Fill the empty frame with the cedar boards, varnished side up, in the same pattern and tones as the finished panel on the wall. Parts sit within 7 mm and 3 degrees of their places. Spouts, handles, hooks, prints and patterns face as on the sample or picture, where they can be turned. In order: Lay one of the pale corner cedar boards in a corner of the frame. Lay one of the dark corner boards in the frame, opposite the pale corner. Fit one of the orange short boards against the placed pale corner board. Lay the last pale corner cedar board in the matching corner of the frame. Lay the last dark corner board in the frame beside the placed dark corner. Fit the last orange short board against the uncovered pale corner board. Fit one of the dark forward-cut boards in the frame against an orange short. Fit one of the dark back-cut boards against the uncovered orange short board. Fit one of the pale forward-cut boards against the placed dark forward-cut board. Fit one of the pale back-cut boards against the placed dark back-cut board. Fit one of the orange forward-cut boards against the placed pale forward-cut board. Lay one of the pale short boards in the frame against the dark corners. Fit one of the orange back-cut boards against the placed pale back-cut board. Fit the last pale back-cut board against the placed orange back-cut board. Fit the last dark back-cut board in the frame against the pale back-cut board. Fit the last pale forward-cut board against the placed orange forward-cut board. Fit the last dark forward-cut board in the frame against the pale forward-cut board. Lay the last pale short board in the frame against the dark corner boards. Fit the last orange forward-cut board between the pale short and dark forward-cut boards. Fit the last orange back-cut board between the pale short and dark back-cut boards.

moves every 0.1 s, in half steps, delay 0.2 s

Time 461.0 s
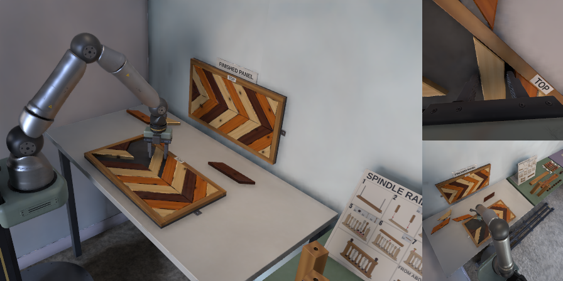C529 R460721603502600500600498494053e403598571

R516490485500500481500
R526498473499502491500
R523500477
R518500483
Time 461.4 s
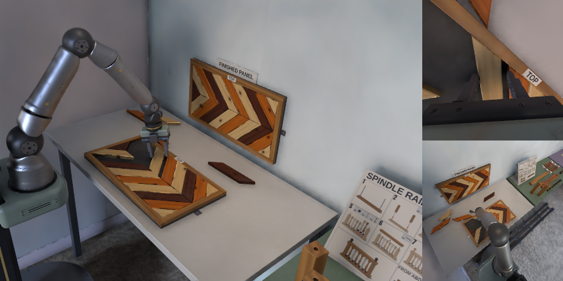C529 R462719600517599499598483494053e397595572

R509500492
R503500498
hold
hold
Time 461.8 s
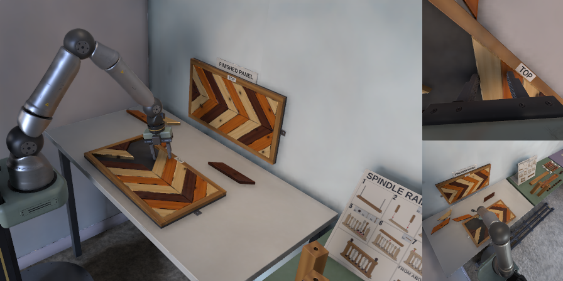C529 R465719598517599499598483494053e399595571

R496496501
R492490503
R494486502
R500484500
R509480499499496503500
R522476497499492503500
